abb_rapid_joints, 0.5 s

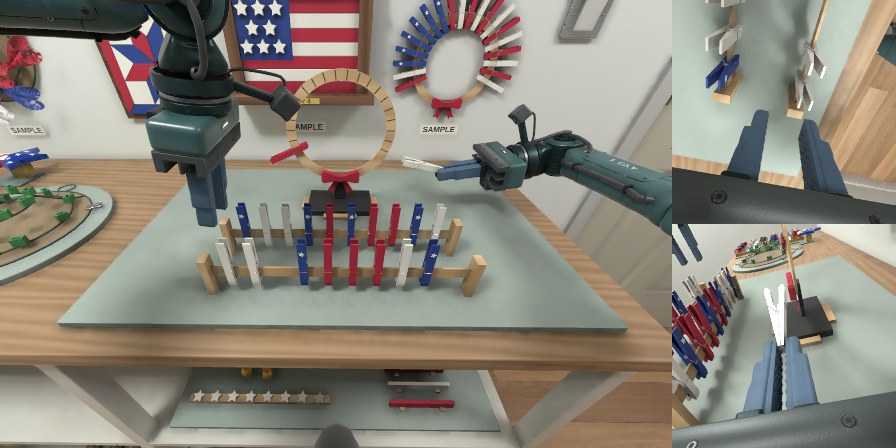R joints 88 41 -92 47 -8 83 -93, 598 -203 950, 1 98 -17, 100 -1 0, 6. L joints 136 32 -113 103 -57 94 -29, 404 154 997, 0 15 -99, -100 1 0, 28. Torso joints 242. Base. Camera 116 0 1185, 80 0 -60, 0 -100 0
T_ROB_R: MoveAbsJ [87.7,41.1,-92.3,46.8,-8.2,83.2,-92.7], vmax, fine, tool0;
T_ROB_R: g_MoveTo 5.5;
T_ROB_L: MoveAbsJ [135.5,32.4,-112.6,102.6,-56.9,94.4,-29.0], vmax, fine, tool0;
T_ROB_L: g_MoveTo 27.6;
Set_torso [242.3];
Set_base [0.0,0.0,0.0];

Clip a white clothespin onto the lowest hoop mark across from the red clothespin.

T_ROB_R: MoveAbsJ [81.1,31.9,-87.5,31.1,-1.9,90.0,-97.2], vmax, fine, tool0;
T_ROB_R: g_MoveTo 0.0;
T_ROB_L: MoveAbsJ [136.5,28.0,-114.0,105.7,-58.1,97.4,-24.4], vmax, fine, tool0;
Set_base [0.0,0.1,0.0];
